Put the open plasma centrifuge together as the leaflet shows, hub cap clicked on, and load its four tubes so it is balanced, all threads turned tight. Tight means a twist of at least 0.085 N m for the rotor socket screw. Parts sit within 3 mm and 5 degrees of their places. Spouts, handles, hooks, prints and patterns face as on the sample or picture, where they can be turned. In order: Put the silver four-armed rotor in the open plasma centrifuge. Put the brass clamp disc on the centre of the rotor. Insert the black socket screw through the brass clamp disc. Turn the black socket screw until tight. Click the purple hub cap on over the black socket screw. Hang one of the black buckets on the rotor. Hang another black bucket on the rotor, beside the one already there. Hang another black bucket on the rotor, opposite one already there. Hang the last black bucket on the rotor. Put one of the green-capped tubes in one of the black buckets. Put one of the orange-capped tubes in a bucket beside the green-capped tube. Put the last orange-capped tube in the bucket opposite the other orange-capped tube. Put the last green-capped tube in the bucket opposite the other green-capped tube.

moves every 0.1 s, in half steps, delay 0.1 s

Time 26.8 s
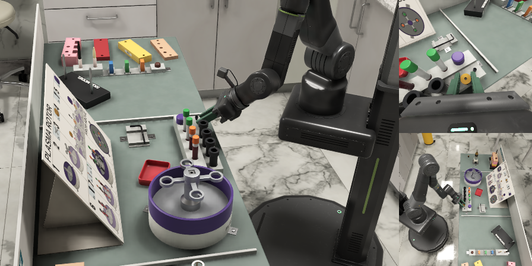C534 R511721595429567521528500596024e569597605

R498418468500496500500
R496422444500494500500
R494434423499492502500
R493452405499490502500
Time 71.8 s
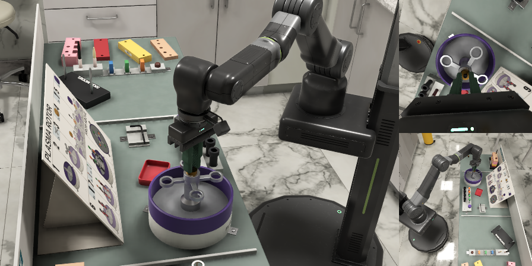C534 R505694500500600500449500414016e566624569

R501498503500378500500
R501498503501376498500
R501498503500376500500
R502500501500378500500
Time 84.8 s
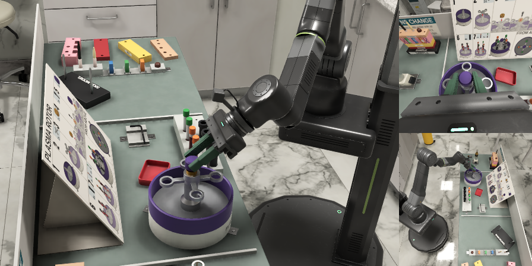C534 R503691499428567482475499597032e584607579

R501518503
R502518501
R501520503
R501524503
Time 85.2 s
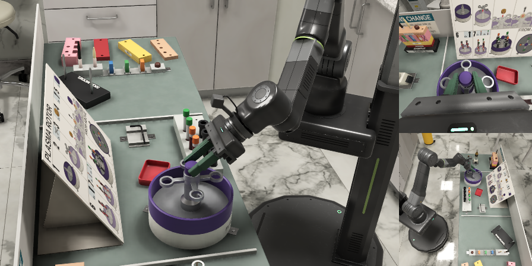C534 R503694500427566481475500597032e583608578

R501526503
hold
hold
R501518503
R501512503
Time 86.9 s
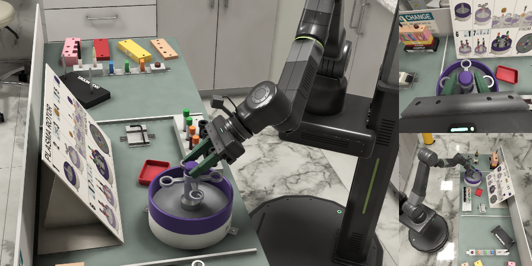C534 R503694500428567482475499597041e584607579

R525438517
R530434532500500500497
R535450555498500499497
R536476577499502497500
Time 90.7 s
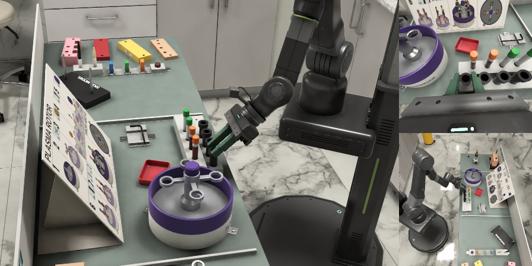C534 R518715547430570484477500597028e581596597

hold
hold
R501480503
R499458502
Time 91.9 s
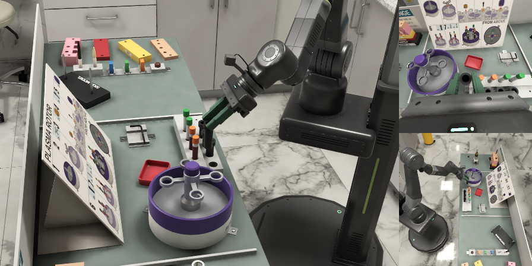C534 R511686535431570483476501597028e591590604

R454464420500496500500
R452466419
R451466421499496502500
R452466419499496502500
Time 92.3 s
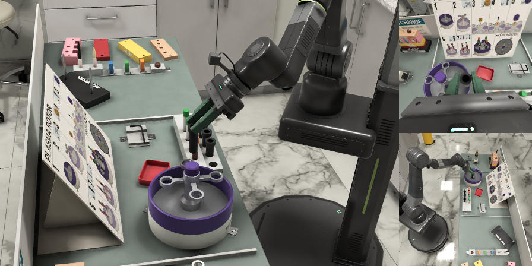C534 R502679520431570481474500597028e588595597

R452466419499496502500
R455474423
R465500440500498500500
R477526461
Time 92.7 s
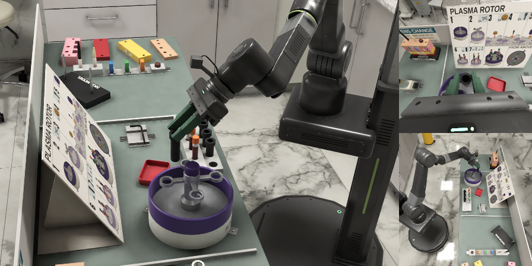C534 R492673502432570480471500596028e582603585

R488534481499498502500
R496528495
R501514503
hold
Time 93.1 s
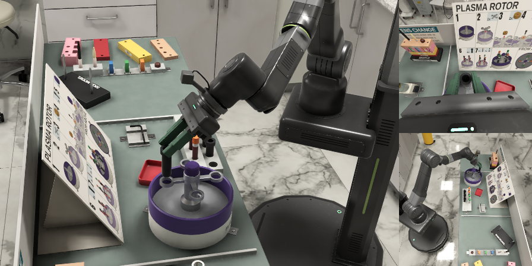C534 R489680496432570479470500596028e579608579

hold
R501512503498500499500
R501526503
R501544503
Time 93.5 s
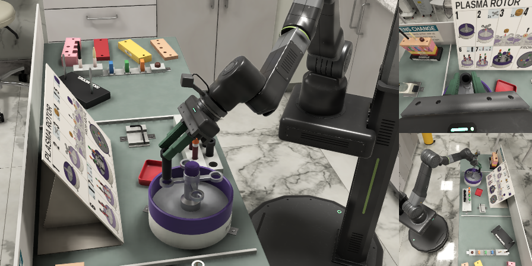C534 R489682496432570478470501596028e578608579

R501552503
R501558503499498502500
R501556503
R502542501
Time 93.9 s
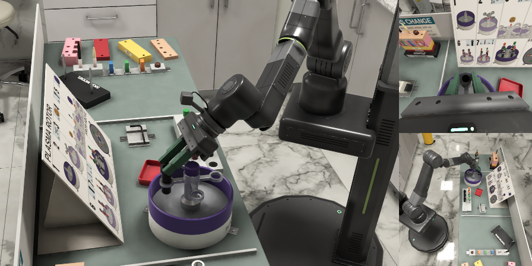C534 R489693497432569478470501595028e576611577

R502528501
R501514503
hold
hold
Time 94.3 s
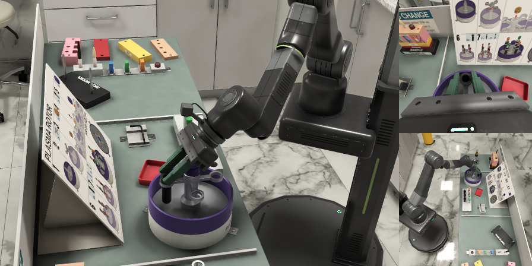C534 R489699497432569478470501595028e575614575

R500498500500500500510
R500498500500500500507
hold
R501498503
hold
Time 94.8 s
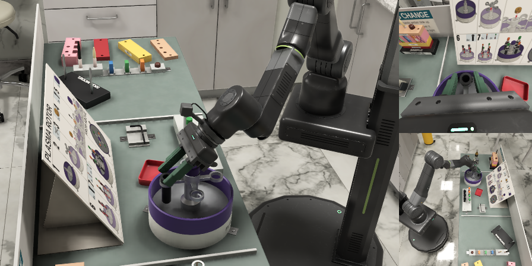C534 R489698496432569478470501595038e575614575

hold
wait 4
R507478504
R514454508
R523434520500502500500
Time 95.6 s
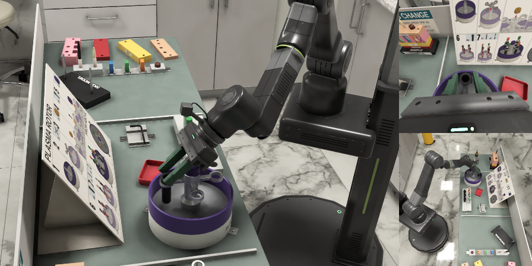C534 R490696497432569478470501595035e577611577

R531430534
R541444556499504502500
R545468577499506502500
R547494590499506502500
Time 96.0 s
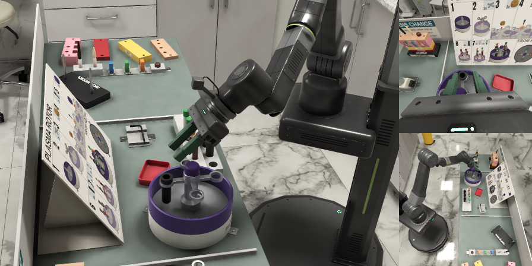C534 R497683506431569479472501596035e584601588

R544512595501506503500
R545524598501508503500
R545526598499508502500
R545526598499506502500
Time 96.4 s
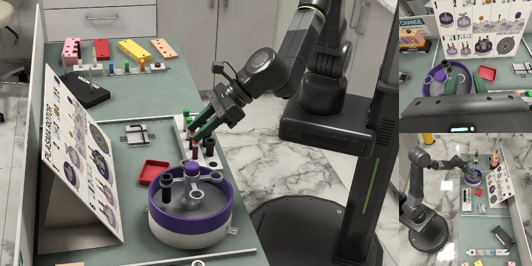C534 R505685523428567482476500597035e588594597

R543526597499506502500
R543526597501508503500
R542528594
R536534586500506500500
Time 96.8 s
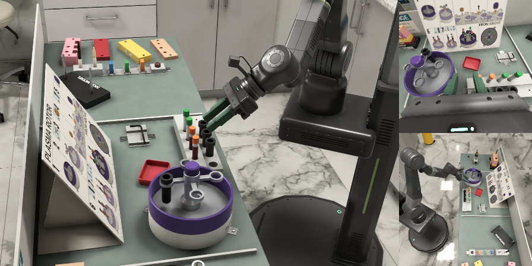C534 R515691543426566485480501598035e592589607

R524540570500506500500
R509546544
R498550524500502500500
R492540509
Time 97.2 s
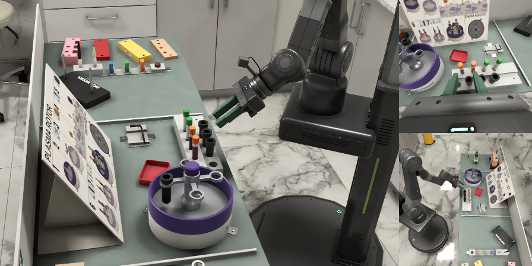C534 R520699558425565487484500599035e591588611

R492526502
R495512501
R499504502
hold
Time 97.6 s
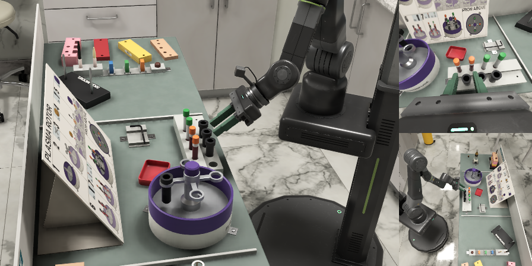C534 R519706559425565488484500599035e586590607

hold
R496510502
R492524502
R488532500
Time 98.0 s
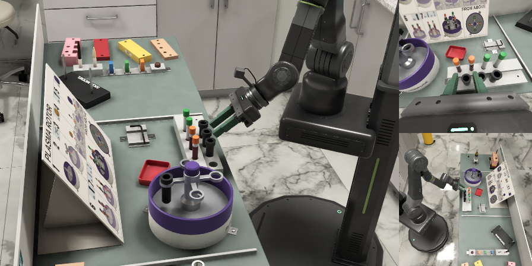C534 R518707559425565488484501599035e586591606

R489532498
R493528500
R495522501
R496514502
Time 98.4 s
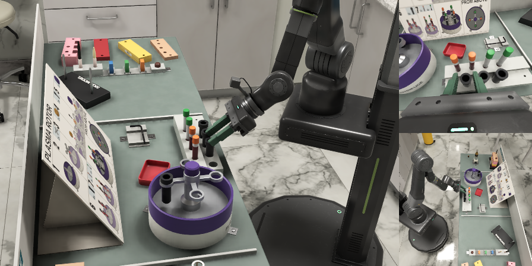C534 R516715558425565488484500599035e579595601

hold
hold
hold
R499498502502500501488
hold
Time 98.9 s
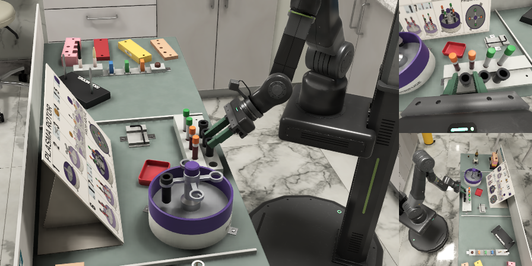C534 R516715558425565488484500599035e578596601

R502500501
hold
hold
hold
hold
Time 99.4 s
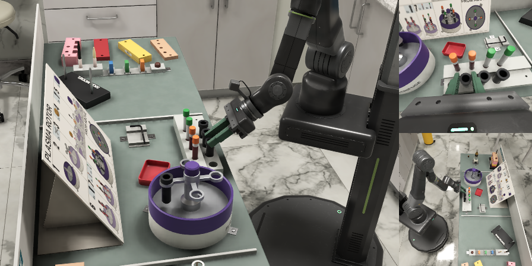C534 R516715558425565488484500599028e578596600

hold
R499480502498500499500
R500456500
R500432500
R500418496
R498412480
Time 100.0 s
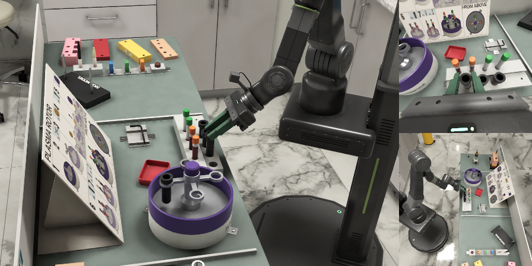C534 R516707558425565488484500599028e584592606

R495416465499498502500
R493426445501496503500
R490434429502496501500
R489448415500496500500
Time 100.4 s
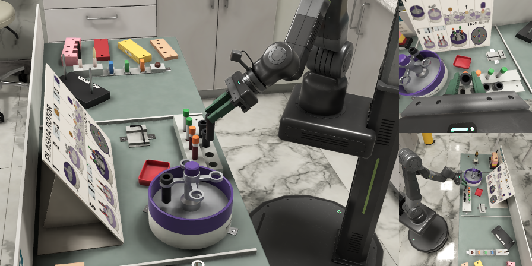C534 R514688548425565486482500598028e594588611

R488456410500494500500
R487460407500494500500
R487462407499494502500
R488462405499494502500
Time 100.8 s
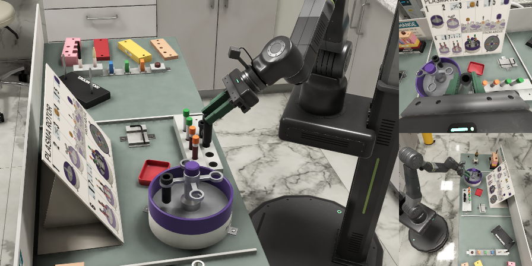C534 R512680531426566484479500598028e593590605

R487462404500494500500
R487460404498494499500
R488462405497494501500
R488462405499494502500
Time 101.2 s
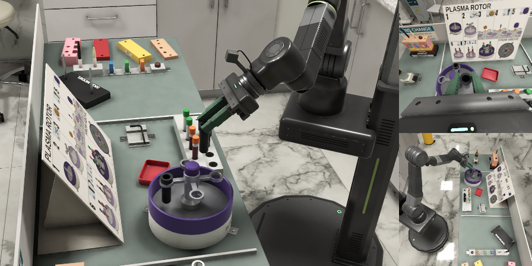C534 R509671508427566481474500597028e591597591

R487466407499494502500
R488492417500494500500
R490522434500494500500
R494548462
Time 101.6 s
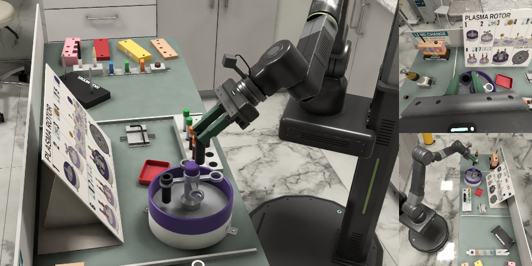C534 R507667490428565478471500596028e589603582

R498558487
R501550503
R500534504
R501516503
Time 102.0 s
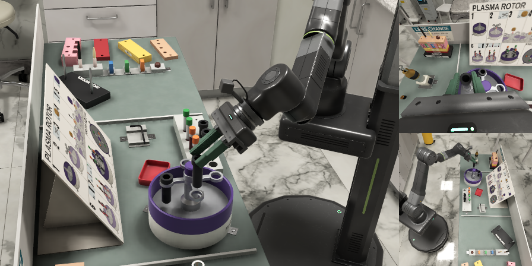C534 R506678485428565477470500595028e587608576

hold
hold
R498512503
R498526503
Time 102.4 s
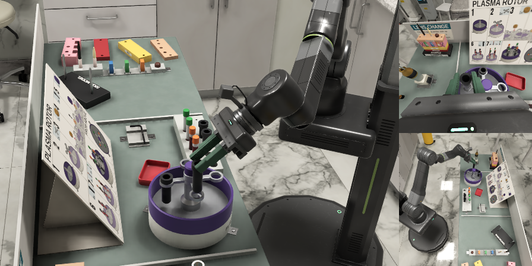C534 R506680485428565477469500595028e587609575

R498544503
R501552503
R501558503
R501554503
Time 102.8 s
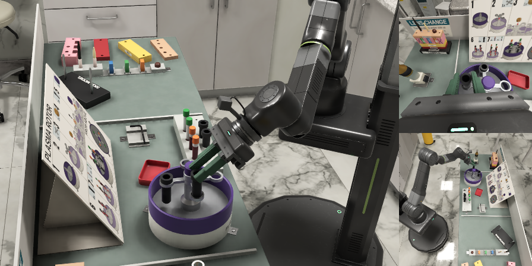C534 R506690485428565477470500595028e585612572

R499542502
R501528503
R501512503
hold
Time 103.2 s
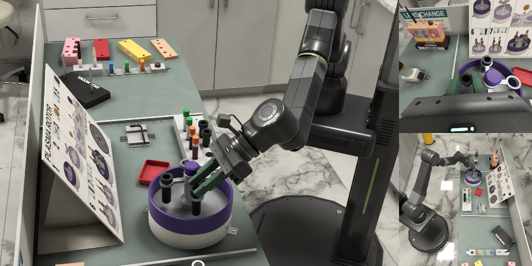C534 R506698485428565477470500595028e584615570

hold
hold
R501498503500500500510
R501498503500500500507
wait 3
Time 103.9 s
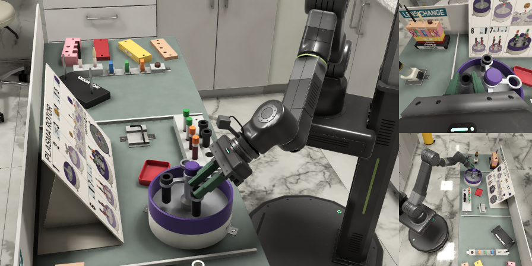C534 R506698486428565477470500595036e584615570

hold
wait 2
R505480503
R512458507
R521436519
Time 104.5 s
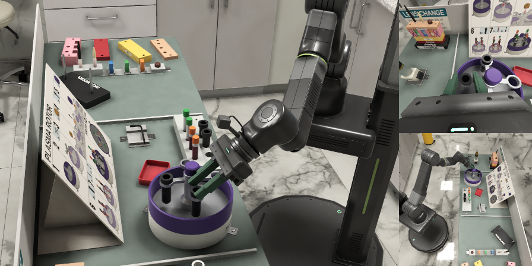C534 R506697486428565477469500595035e584614570

R525430536500502500500
R526438559500504500500
R524458579500506500500
R519482594500506500500
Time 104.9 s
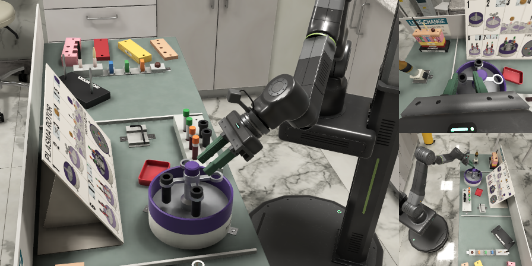C534 R512683495427565478471500596035e590602583

R512500602501506498500
R510512606501506498500
R510516606501506498500
R510516606501508498500
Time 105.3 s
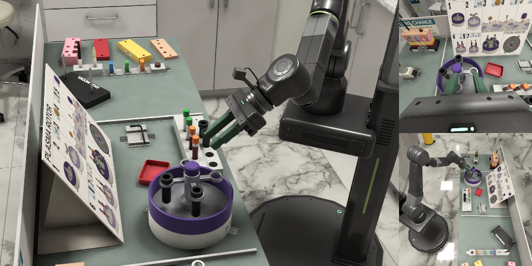C534 R515683513427565481475500597035e592596593

R509514607498508499500
R510516606498508499500
R510516606501506498500
R510516606501506498500
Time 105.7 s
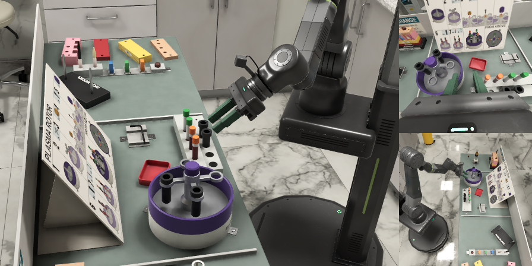C534 R517686535426566484480501598035e594589605

R510516606501506498500
R508518605501508498500
R507522599
R500536579500506500500
